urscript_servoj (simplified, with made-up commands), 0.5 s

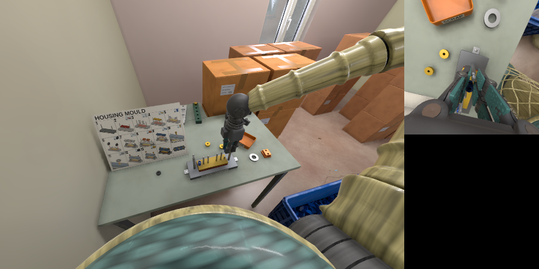R joints 146 48 30 139 106 58 -25, 485 -233 125, 0 0 -100, -100 -5 0, 14. Torso joints 575. Base. Head -13 46. Camera 129 -19 624, 68 -16 -72, -23 -97 0
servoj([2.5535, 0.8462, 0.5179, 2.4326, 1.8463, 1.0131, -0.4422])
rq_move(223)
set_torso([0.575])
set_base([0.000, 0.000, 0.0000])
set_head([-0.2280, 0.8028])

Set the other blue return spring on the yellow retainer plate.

servoj([2.5029, 0.8323, 0.4953, 2.4376, 1.7767, 0.9671, -0.4047])
rq_move(237)
set_base([0.000, 0.000, -0.0003])
